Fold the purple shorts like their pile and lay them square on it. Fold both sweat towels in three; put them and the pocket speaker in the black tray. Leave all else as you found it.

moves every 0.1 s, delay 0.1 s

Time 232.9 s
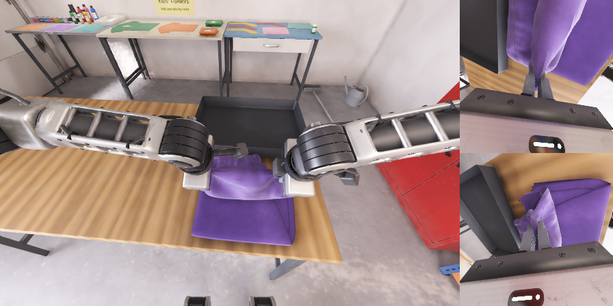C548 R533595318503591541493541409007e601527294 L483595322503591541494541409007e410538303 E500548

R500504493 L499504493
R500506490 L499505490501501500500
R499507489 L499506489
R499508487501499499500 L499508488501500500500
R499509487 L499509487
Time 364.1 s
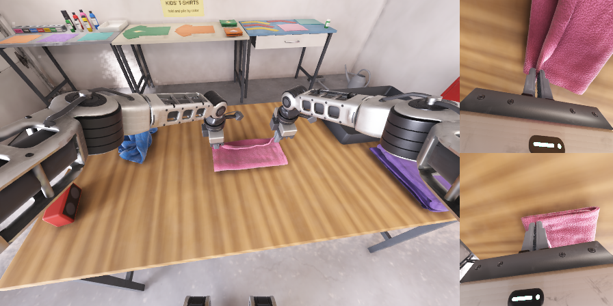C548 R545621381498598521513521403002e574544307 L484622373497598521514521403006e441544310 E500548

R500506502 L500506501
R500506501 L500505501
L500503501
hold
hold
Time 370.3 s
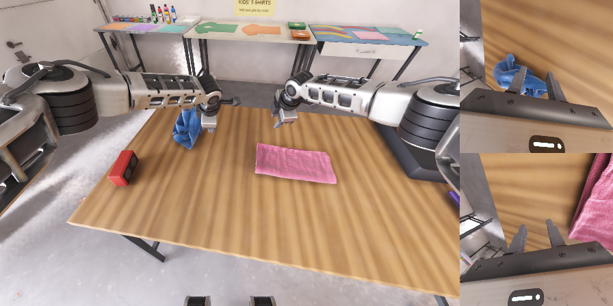C548 R543607393494590543512543411040e578538307 L480604384495589545496545411040e434533311 E500548

L492494500502512505500
L491494500502513505500
L491493501501514506500
L490494501501514506500
L491495501502514506500
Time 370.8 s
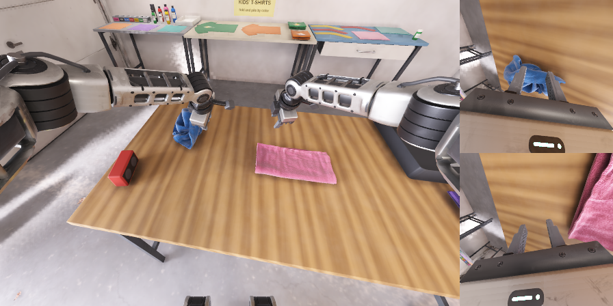C548 R543606393494590543512543411040e578538307 L475601384497587549471546416040e428530310 E500548

Re500500500 L490495501502515506500e488492497
L489495501502516507500
L489496502502516507500
L489498502502516507500
L489498502502516508500
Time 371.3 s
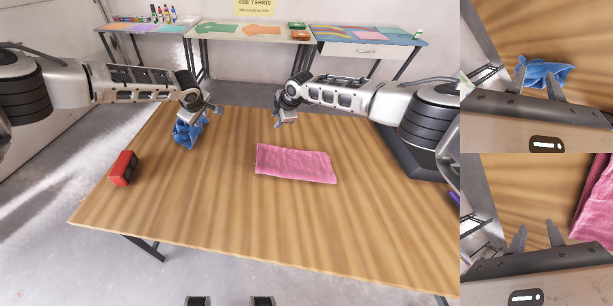C548 R543606393494590543512543411040e578538307 L470598385501585552443543430040e421527308 E500548

L489499501502516509500
L489499502502516510500
L488499502503515510500
L488500502504515510500
L488500502503515511500
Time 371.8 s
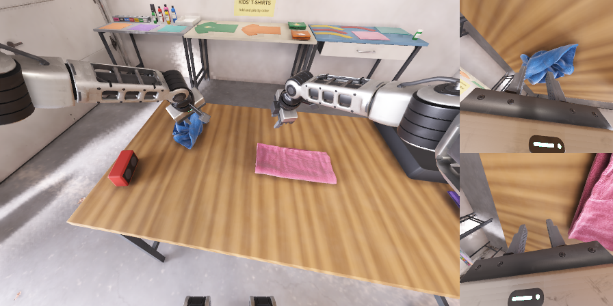C548 R543607393494590543512543411040e578538307 L464598386503583555419534452040e416526306 E500548

L488500503503515511500
L489500503503515510500e496493498
L489500503503514510500e496494498
L490499502503513509500
L490500502503512509500
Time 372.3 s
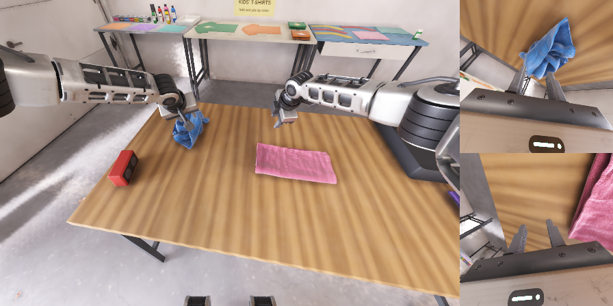C548 R543606393494590543512543411040e578538307 L458597387502581559404519478040e413524305 E500548

L491500503503512509500
L492500503503511508500
L491501502502511507500
L492501502502510507500
L493500502502509506500
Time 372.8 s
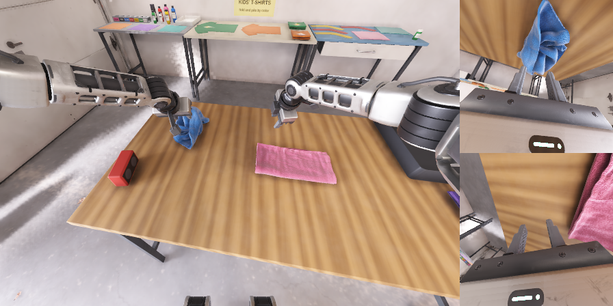C548 R543606393494590543512543411040e578538307 L453598389504578562400504500040e410523304 E500548

L495500502502508506500e494504497
L495500501501506505500e494505497
L496501500501504503500e495505498
Le498500499
L500500500500500500500
